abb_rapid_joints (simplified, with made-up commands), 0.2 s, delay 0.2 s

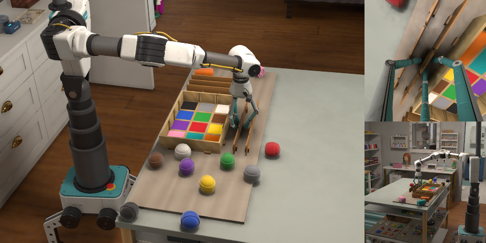R joints 103 25 -126 59 -65 68 35, 683 -163 39, 0 1 -100, -99 16 0, 24, tips 0 -19 199, 16 9 199, -16 9 199. Torso joints 324. Base. Camera 668 -1788 1158, -11 82 -56, 99 10 -4
MoveAbsJ [102.6,25.4,-125.5,59.3,-65.2,68.0,35.3], v10, fine, tool0;
g_MoveTo 23.8;
Set_thumb [0.0,-18.6,199.4];
Set_index [15.6,8.9,199.3];
Set_middle [-15.9,9.1,199.1];
Set_torso [323.9];
Set_base [0.0,0.0,0.0];

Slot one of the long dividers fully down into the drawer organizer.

g_MoveTo 10.3;
Set_thumb [0.0,-9.6,199.4];
Set_index [8.9,5.5,199.3];
Set_middle [-9.2,5.7,199.1];
Set_base [0.0,-0.1,0.0];
